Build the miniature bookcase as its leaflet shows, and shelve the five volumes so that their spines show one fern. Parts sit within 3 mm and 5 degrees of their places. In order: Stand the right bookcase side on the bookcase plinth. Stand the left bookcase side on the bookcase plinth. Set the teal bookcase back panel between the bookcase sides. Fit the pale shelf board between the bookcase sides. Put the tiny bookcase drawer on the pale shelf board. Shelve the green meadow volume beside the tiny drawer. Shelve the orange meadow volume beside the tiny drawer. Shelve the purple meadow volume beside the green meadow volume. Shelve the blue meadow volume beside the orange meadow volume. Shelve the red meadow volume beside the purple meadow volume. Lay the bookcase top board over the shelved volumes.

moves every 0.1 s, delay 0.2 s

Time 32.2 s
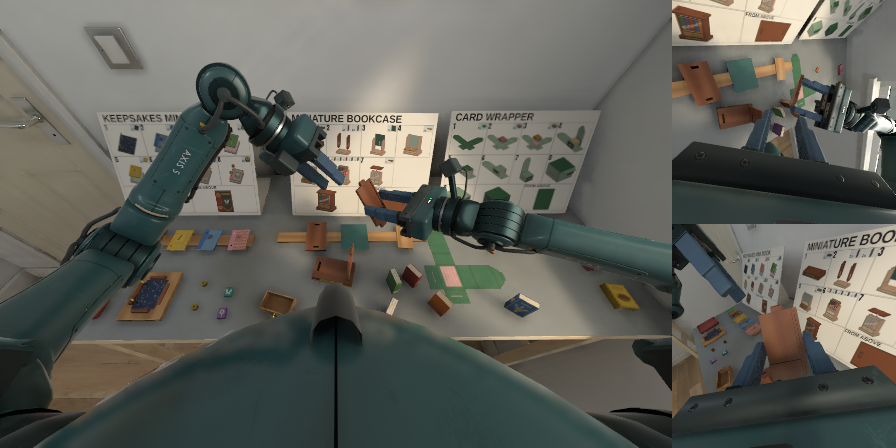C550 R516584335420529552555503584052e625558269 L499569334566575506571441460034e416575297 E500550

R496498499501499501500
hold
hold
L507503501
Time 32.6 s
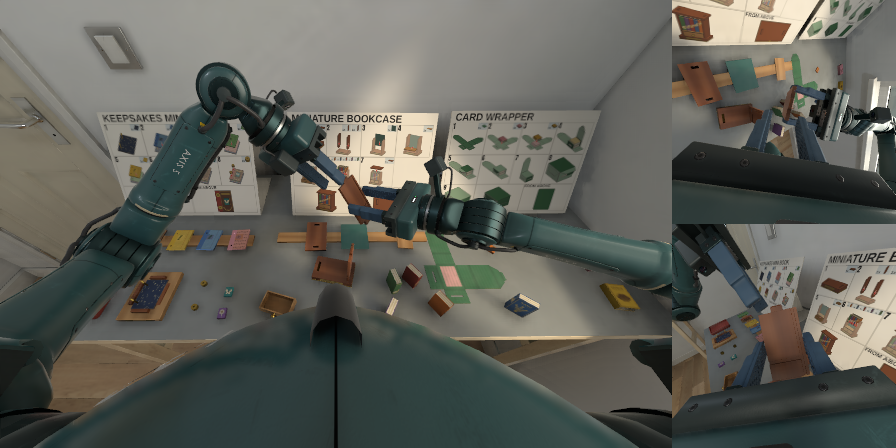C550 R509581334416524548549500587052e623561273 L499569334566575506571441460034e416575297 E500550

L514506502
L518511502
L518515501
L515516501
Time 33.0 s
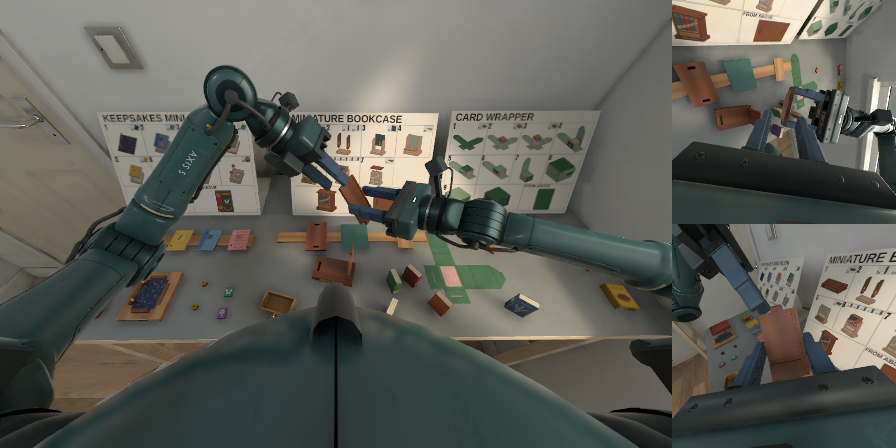C549 R510581334416524548549500587052e623560272 L502570335566575506571441460034e418576298 E500550

L511513501
L506507500
hold
hold
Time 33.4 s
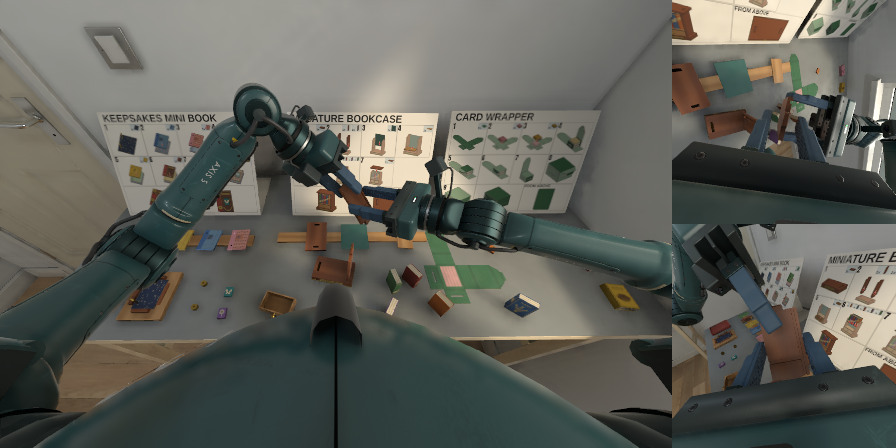C550 R510581334416524548550500587052e623560272 L508576335566575505571441460034e421578298 E500550

L500500500501500500466
hold
hold
hold
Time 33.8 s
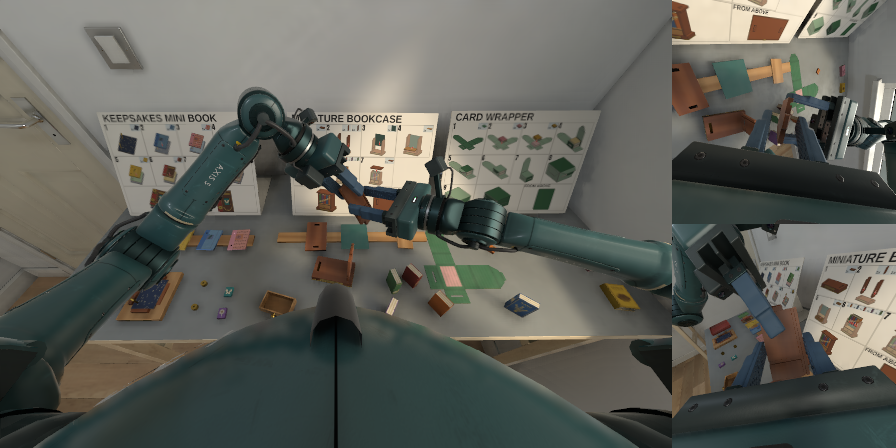C550 R510581334416524548550500587052e623560272 L509576335566575506571441460033e421578298 E500550

hold
hold
R500500500500500500514
hold
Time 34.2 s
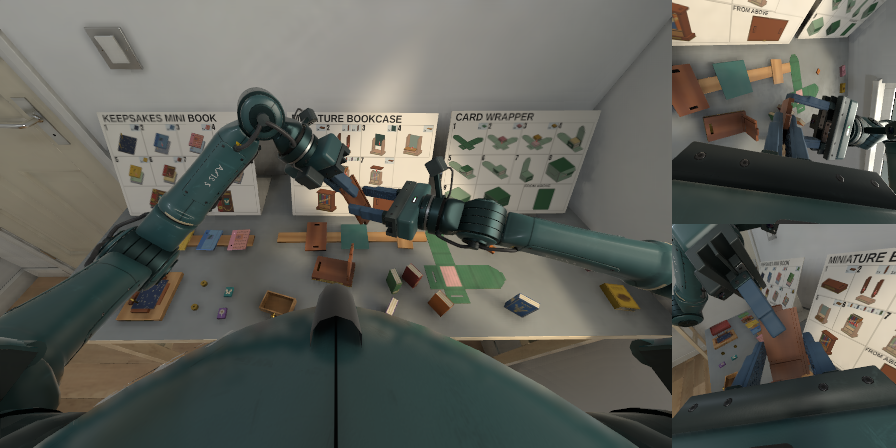C550 R510581334416524548549500587052e623560272 L509576335566575506571442460006e421579298 E500550

hold
hold
hold
hold
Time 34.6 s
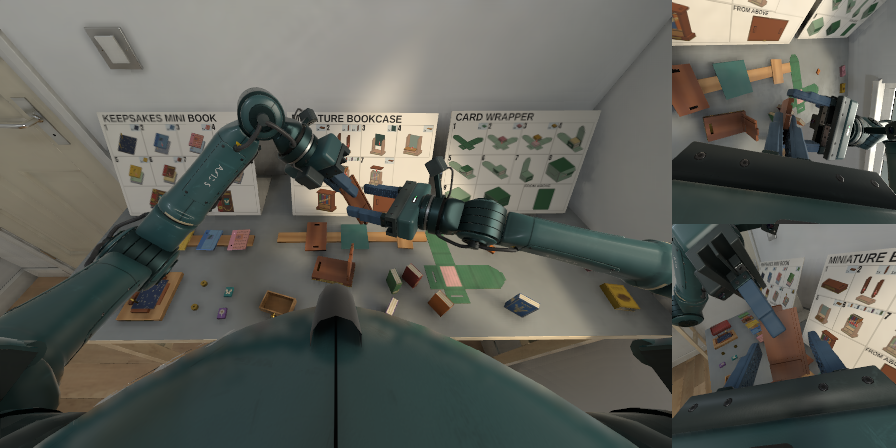C550 R510581334416524548549500587066e623560272 L509576335566575506571442460006e421579298 E500550

R506498496 L497501501
R513497492500501499500 L493503502500499501500
R524498490497503497500 L486510500502497505500
R530501490494506495500 L482517496504495510500
R528504495491510493500 L482521492505493514500
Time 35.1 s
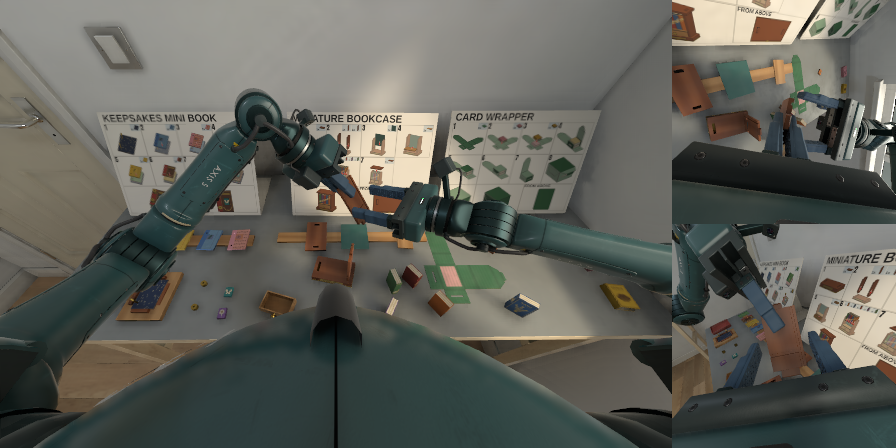C550 R513580331416525549550500586066e625559270 L507577336565576507572443461006e420579297 E500550

R522509499489511492500 L484522489505492516500
R518511502488512491500 L485522488506491516500
R518511503488512490500 L485522488506492516500
R517511503488512490500 L485521487506492516500
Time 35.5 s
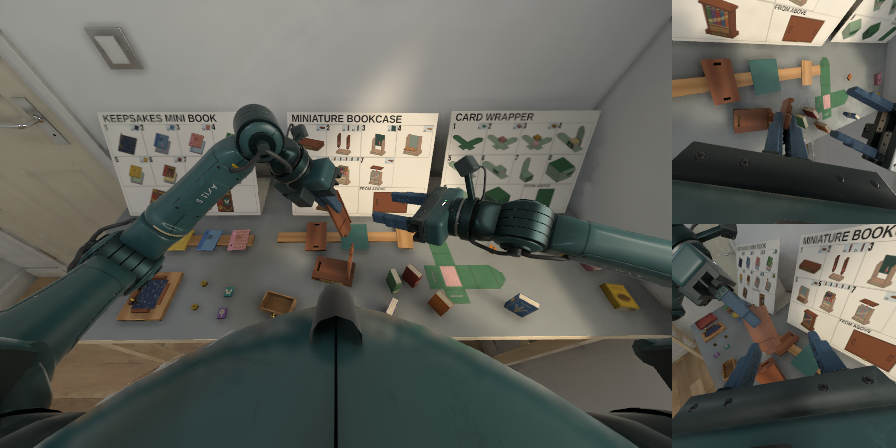C549 R524583330427540555562505578066e629553262 L500586332547586519585461465006e416578295 E500550

R517511502488512491500e499494507 L484521488506491517500e499496502
R518511502488512491500 L484521488506491517500e498491505
R518511502488512491500 L485522488505492515500e498488507
R518512501488512491500 L489524491503495511500e496490505
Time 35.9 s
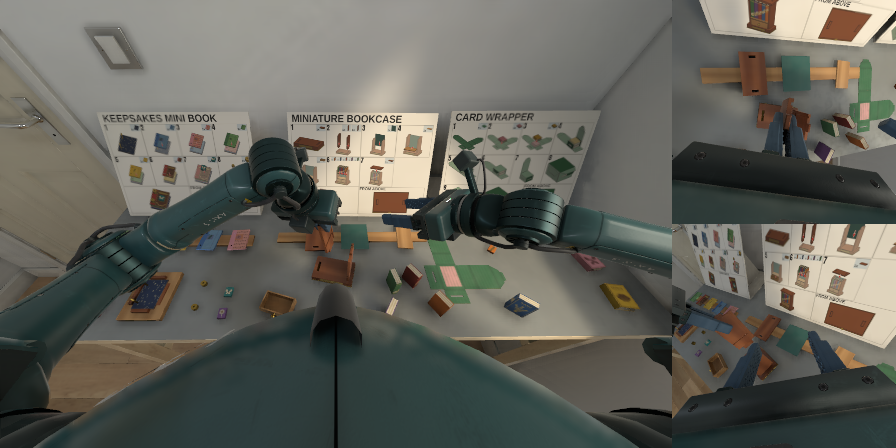C550 R532587331444559558575508565066e629551264 L493595327522592532596486475006e415578295 E500550

R518511501488512491500 L493525495502497506500e494493502
R518510501488512490500 L497520498e494495500
R518511500488512490500 L499514499e496496500
R518510500489512491500 L500507500e498497500
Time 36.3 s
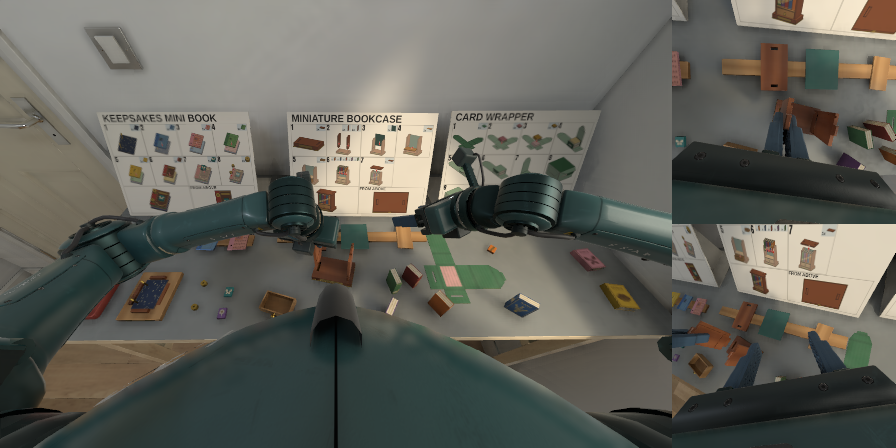C549 R539592332463575554586507550066e628550268 L489605324507593537598500481006e413574297 E500550

R517510500489511491500
R513507500491509493500
R509505500494506495500
R505502500497503498500
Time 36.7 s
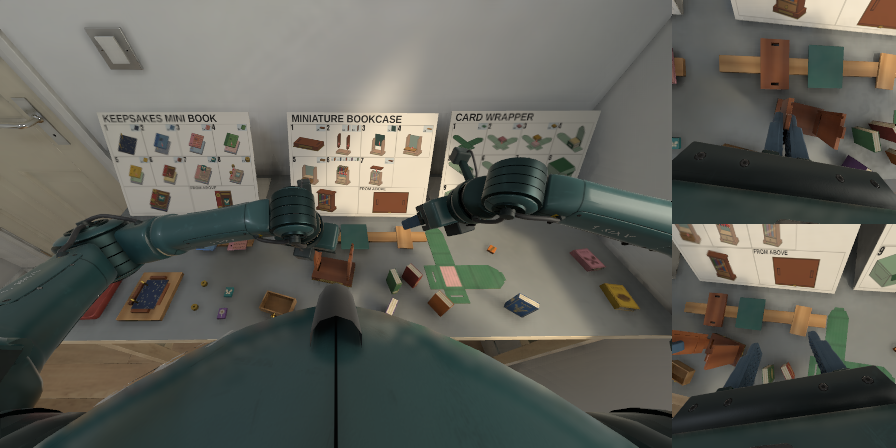C549 R546596332482587546594501535066e625550273 L489608324507593537598500481006e412573297 E500550

hold
hold
hold
L500503500
L500506499500501500500
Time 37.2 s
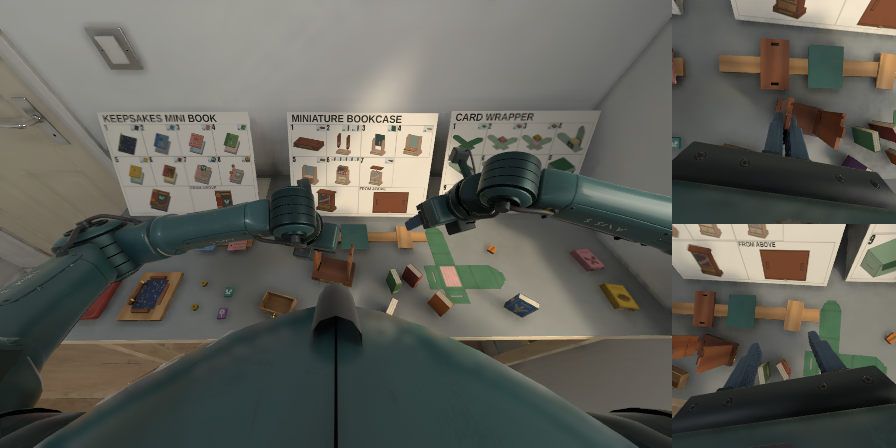C550 R548597332486589543595500531066e624550275 L489608324507593537598500481006e412573297 E500550

L500507499
L500506500501501500500
L500504500
L500502500500501500500
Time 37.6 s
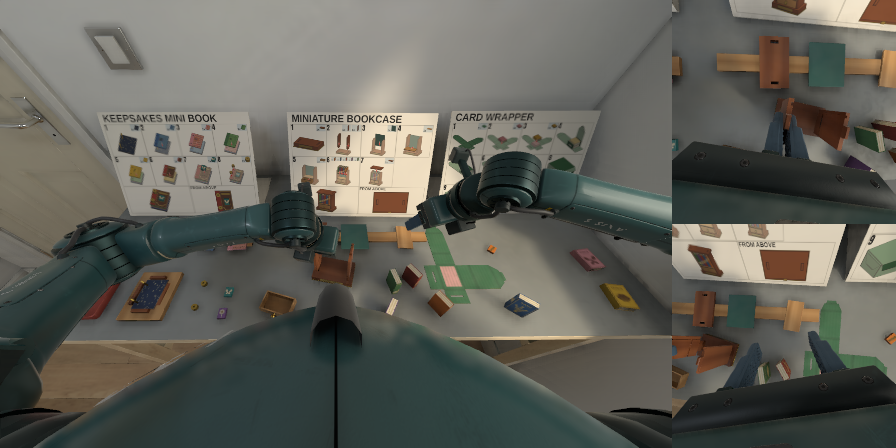C550 R548597332486589543595500531066e624550275 L489610324508593537598500481006e412574296 E500550

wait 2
L500500500
L500501500
L500502500
L500503500
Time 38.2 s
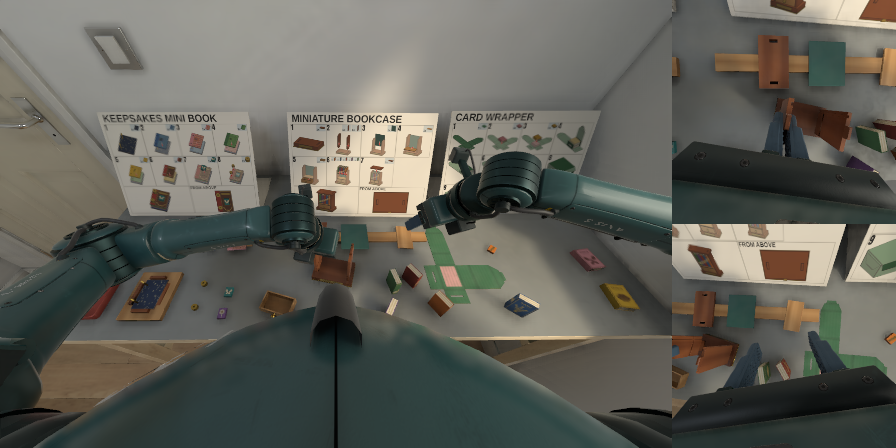C550 R548597332486589543595500531066e624550275 L489611324508592537598500480006e411574296 E500550

L499504500
L499505499500499500500
L500506499
L501506500
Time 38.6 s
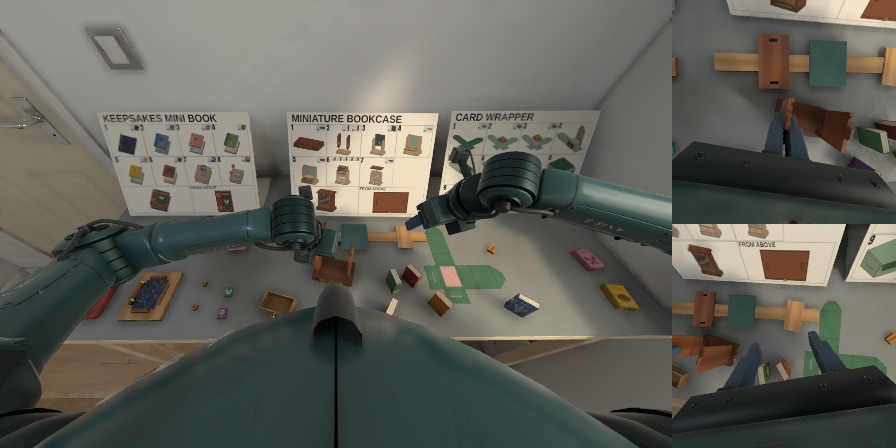C549 R548597332486589543595500531066e624550275 L489612324508592537598500480006e411574296 E500550

L500505500
L500503500
L500502500
hold
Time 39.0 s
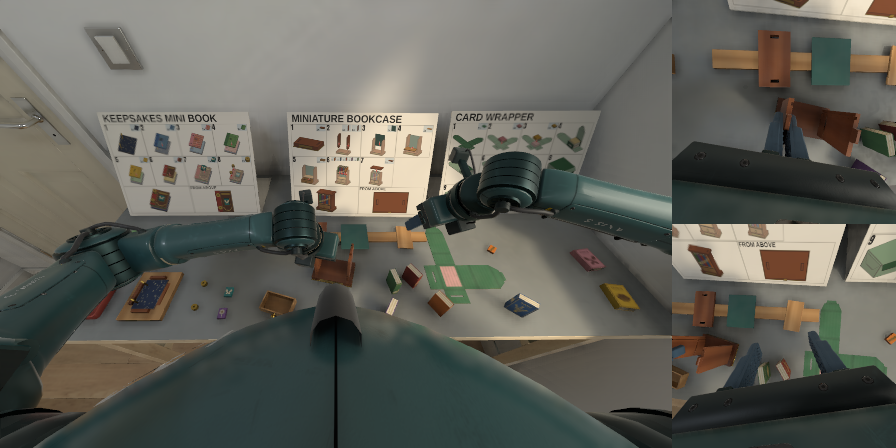C550 R548597332486589543595500531066e624550275 L489614324508592537598500480006e411575295 E500550

hold
L500501500500500500516
hold
hold
hold
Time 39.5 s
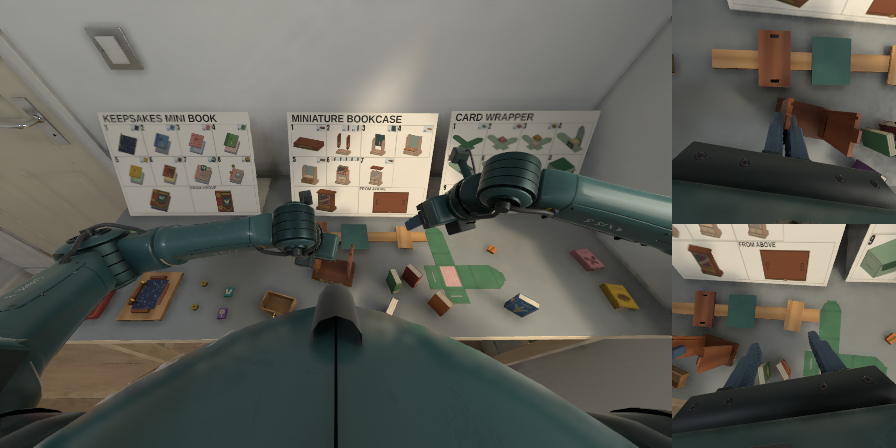C549 R548597332486589543595500531066e624550275 L489614324508592538598500480007e411576295 E500550

hold
hold
hold
hold
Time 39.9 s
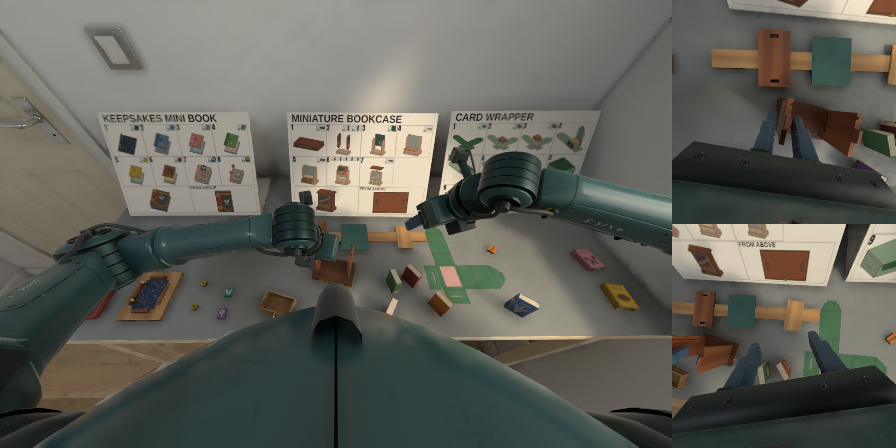C550 R548597332486589543595500531066e624550275 L489615324508592538598500480022e411576295 E500550

L500494500
L500486501
L501474501
L503468504500499500540
L512472517501497500540
L522482531501494500540
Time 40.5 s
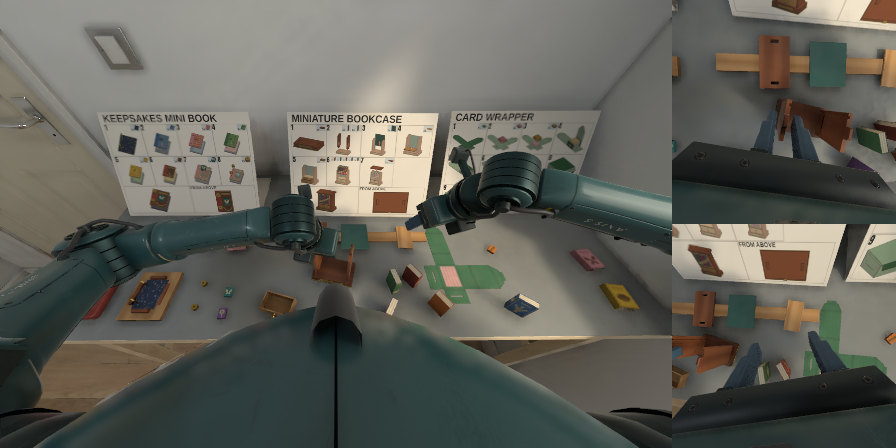C550 R548597332486589543595500531066e624550275 L489609324508592538598500480022e411574296 E500550

L528498539501492500540
L529512541502492500540
L528523540502493500540
L526527538503493500534
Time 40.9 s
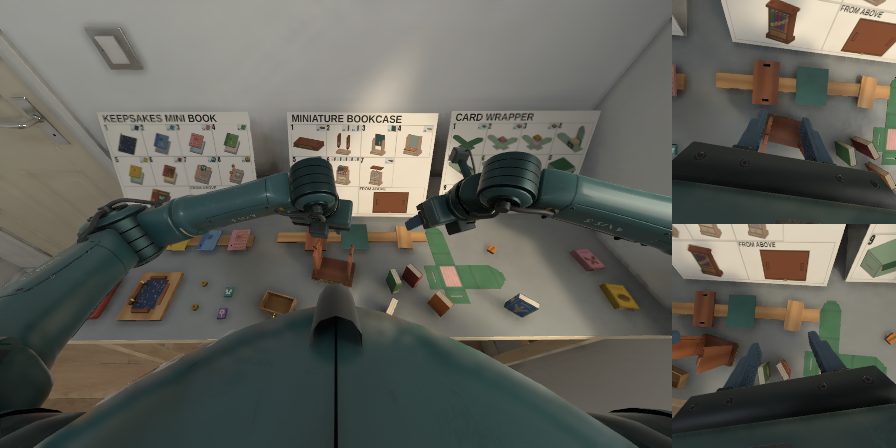C550 R548597332486589543595500531066e624550275 L497601334505592539599500488050e422570303 E500550

L525532534503494500500
L522535530502495500500
L516530522501496500500
L510521515501497499500
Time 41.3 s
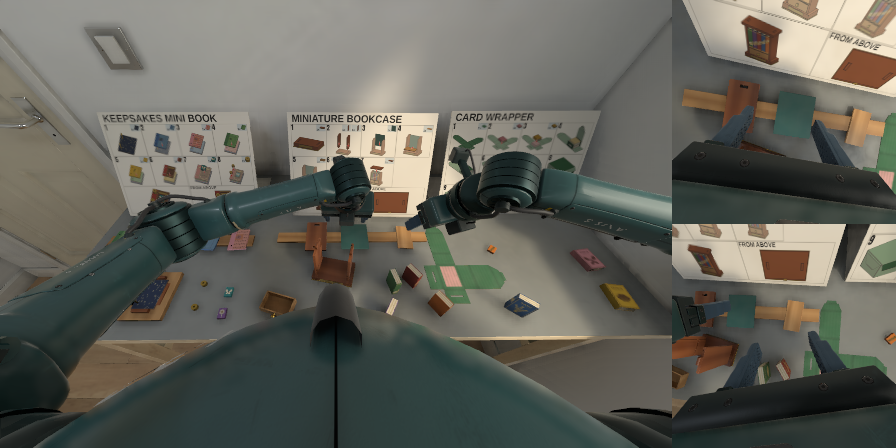C550 R548597332486589543595500531066e624550275 L508612350501591541600500498086e436571305 E500550

L505511508
L501504503501500500500
hold
hold
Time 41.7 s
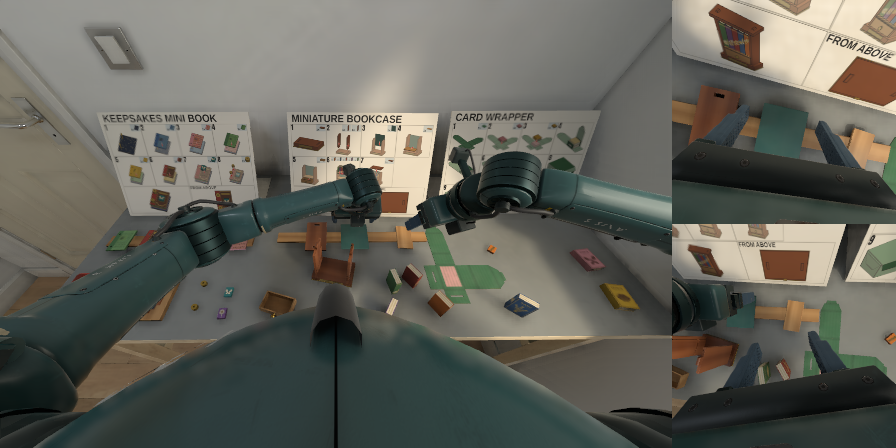C550 R548597332486589543595500531066e624550275 L513621357499591542600500503093e444573304 E500550

L502509500
L504518501
L504523501500501500500
L502521501
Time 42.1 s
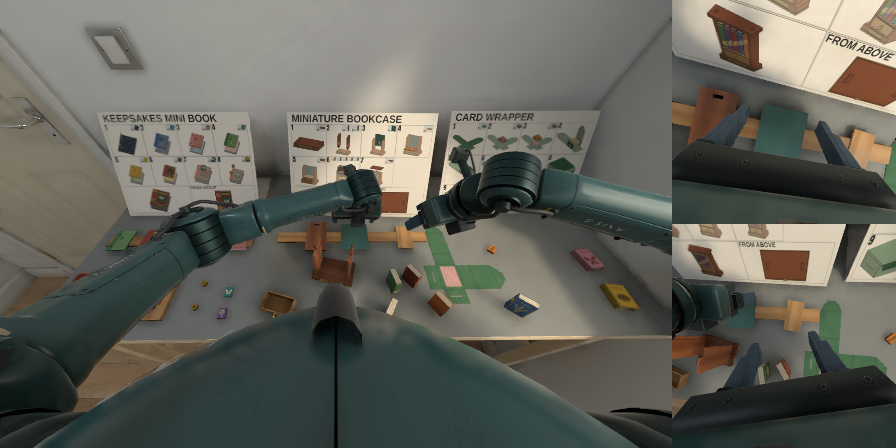C549 R548597332486589543595500531066e624550275 L513622357499591542600500502093e445574304 E500550

L501516500
L500510499
L500504500
hold
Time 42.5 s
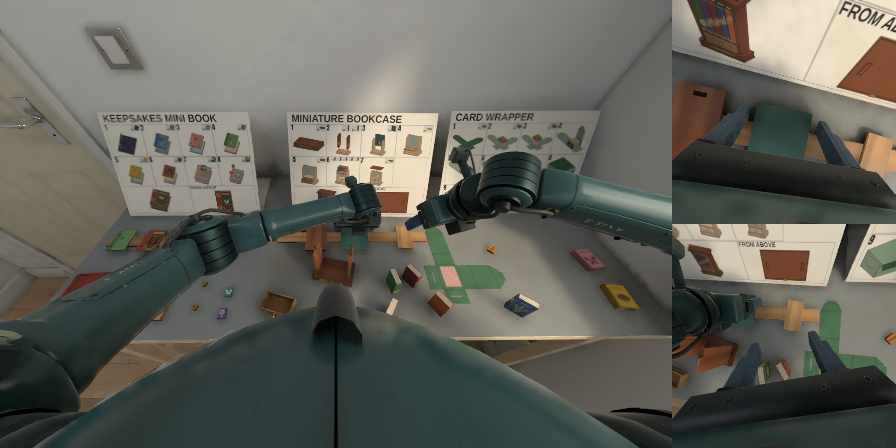C550 R548597332486589543595500531066e624550275 L514631358499591542600500502093e447576302 E500550

hold
L500500500500500500483
hold
hold
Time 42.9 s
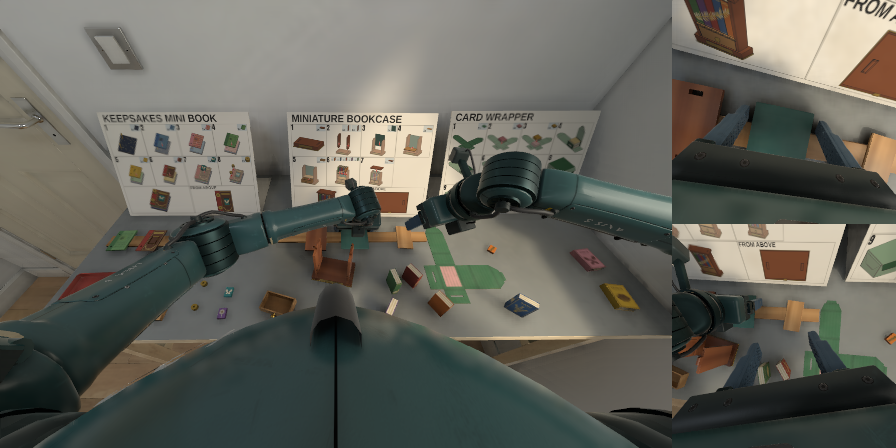C550 R548597332486589543595500531066e624550275 L514632358499591542600500502093e447577302 E500550

hold
L500498500
L500492500
L500483500
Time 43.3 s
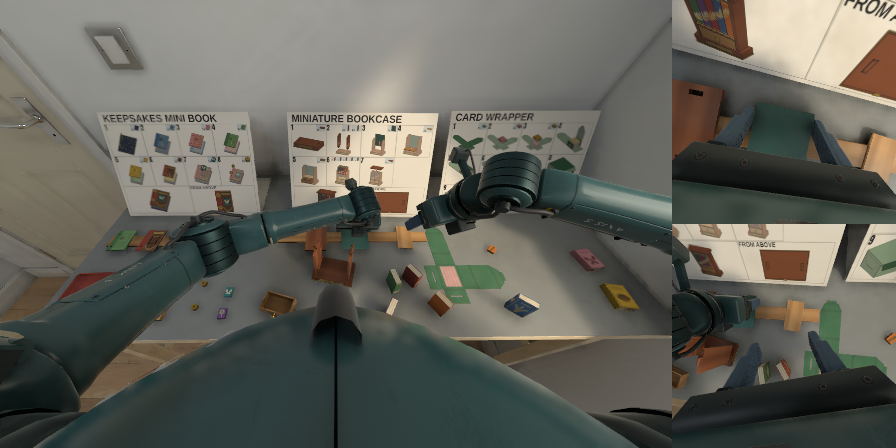C550 R548597332486589543595500531066e624550275 L514632358499591542600500502079e447577302 E500550

L500475500
L500471500
L500480501
L500493500
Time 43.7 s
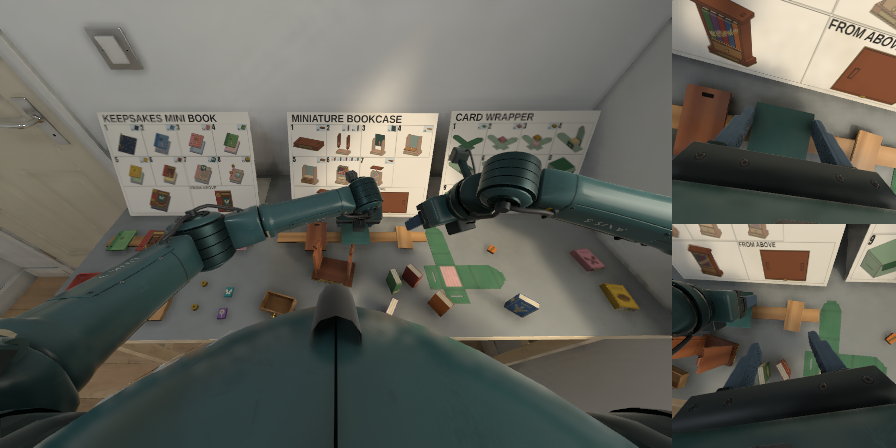C550 R548597332486589543595500531066e624550275 L514624357499591542600500502079e446575304 E500550

L500500500
hold
R499500500500500500468 L500499500501500500500
R493497500499499502500 L499494499503502499500
R486492501498497505500 L497488497505505498500
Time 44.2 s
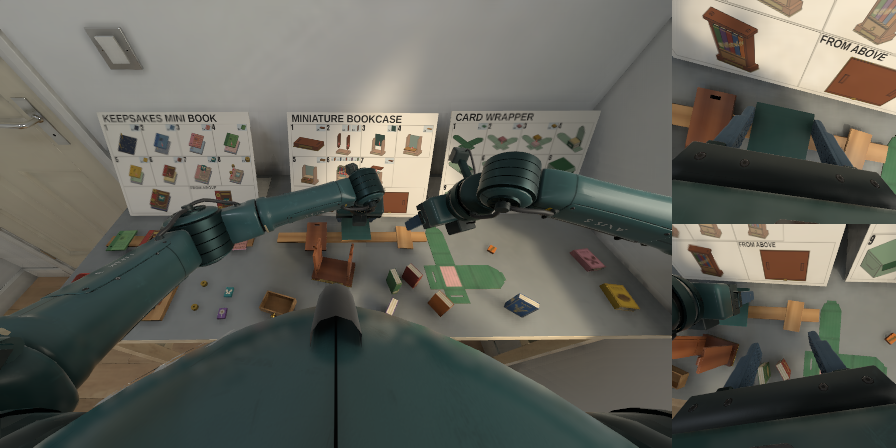C550 R548597332486589543595500531065e624550275 L514621358499591542600500502079e445573305 E500550

R475486502497494509500 L494479494508509497500
R467481502496491512500 L491473492511512497500
R462478502496490514500 L490470491513513497500
R461477502495490515500 L491470491513514497500
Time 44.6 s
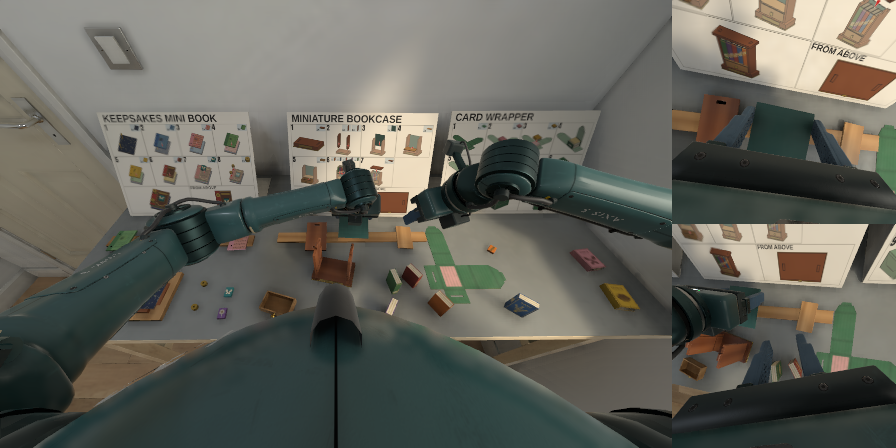C550 R541593332475589539593510536034e623550277 L513614356506586550600497492079e439572305 E500550

R461477502495490515500 L491471490513514496500
R461477502495490515500 L491473491513514496500
R461477502496490514500 L491475490513514496500
R462477502496490514500e483502518 L491475490513514496500
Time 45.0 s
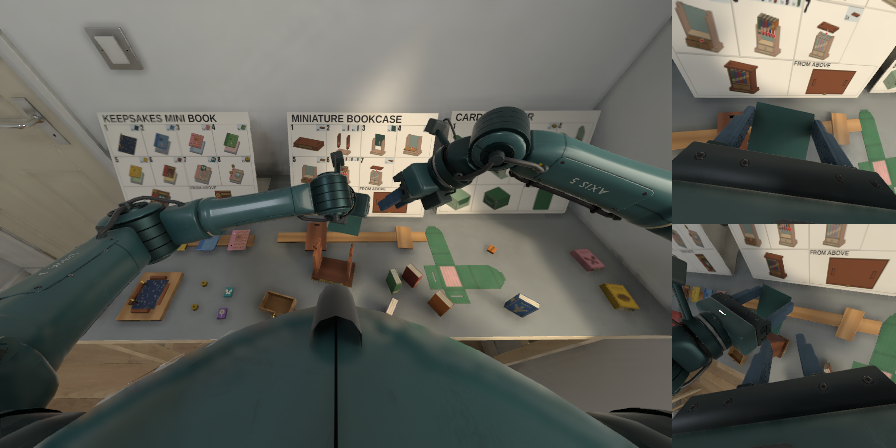C550 R525584333453584528582531547034e618551284 L508602352522574564596496472079e425570303 E500550

R463477502496490515500e483501517 L491476490513514496500
R464478503496491514500e482506516 L493477488514514496500
R472483502496493511500e484506513 L491479489514513497500
R481488500497495507500 L491480489513513497500
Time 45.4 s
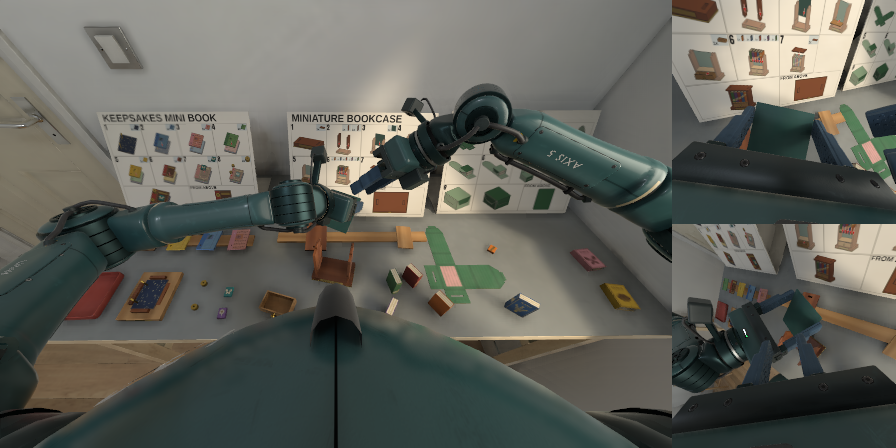C549 R509574333434573514567550556034e611552291 L505591348539559570588498453079e411567299 E500550

R491494500499497504500 L492483489512513497500e474506478
L493486490511512497500e481526470
L492488490511511497500e484533465
R500500500 L491488489512512496500e482524464
